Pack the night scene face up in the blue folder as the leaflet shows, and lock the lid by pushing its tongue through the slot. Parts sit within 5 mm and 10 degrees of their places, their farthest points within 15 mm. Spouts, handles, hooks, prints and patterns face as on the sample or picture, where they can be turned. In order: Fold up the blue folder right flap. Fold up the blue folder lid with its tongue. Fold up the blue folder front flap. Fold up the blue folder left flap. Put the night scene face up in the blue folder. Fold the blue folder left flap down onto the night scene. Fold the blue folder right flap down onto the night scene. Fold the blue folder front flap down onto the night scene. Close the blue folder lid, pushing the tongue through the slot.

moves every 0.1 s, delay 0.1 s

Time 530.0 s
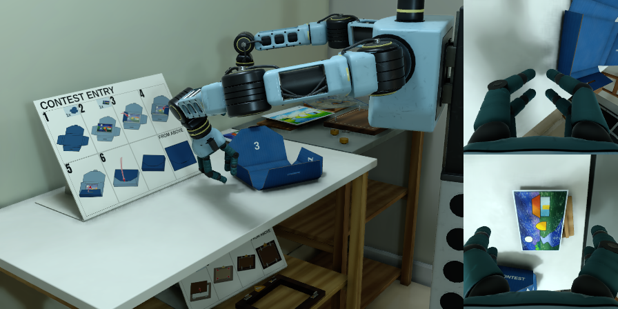C518 R510628745501600500575500566111t518420623i519580623m481579623r481420622e584561730 L494641637542588521579453540016t519516631i519484631m481484631r481516631e508571561

R501529499
R501518499
R501508498
R501503498
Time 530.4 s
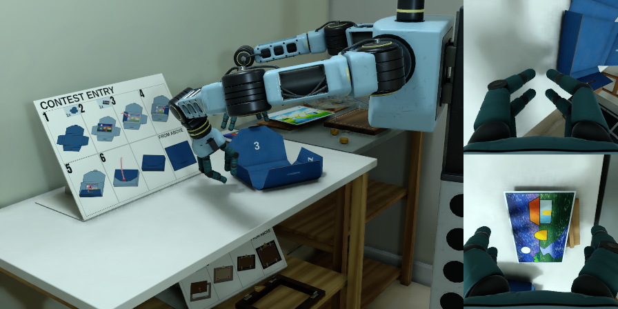C518 R509638745500600500575500566111t518420623i519580623m481579623r481420622e583566729 L494641637542588521579453540016t519516631i519484631m481484631r481516631e508571561

hold
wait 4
R501498498
hold
hold
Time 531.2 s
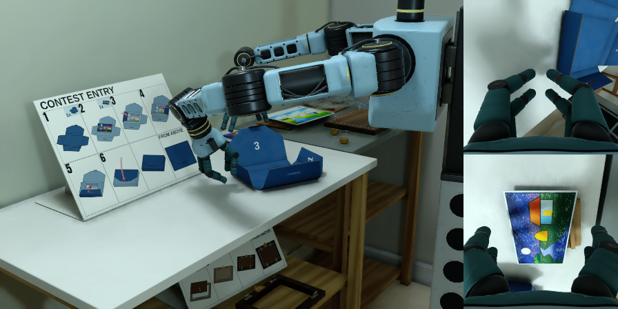C518 R509638745500600500575500566111t518420623i519580623m481579623r481420622e583566729 L494641637542588521579453540016t519516631i519484631m481484631r481516631e508571561

hold
R501507499
R501515498
R501519498
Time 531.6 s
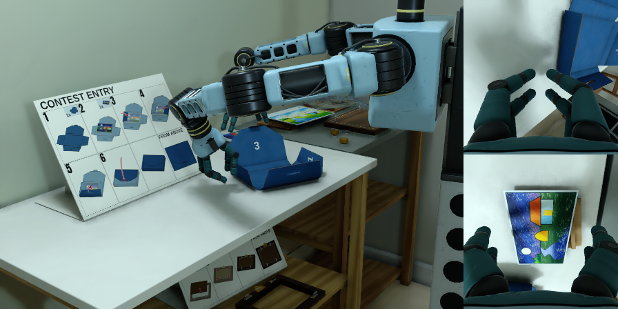C518 R509639745500600500575500566111t518420623i519580623m481579623r481420622e583567729 L494641637542588521579453540016t519516631i519484631m481484631r481516631e508571561

R501518499
R501516499
R501515499
R501510499
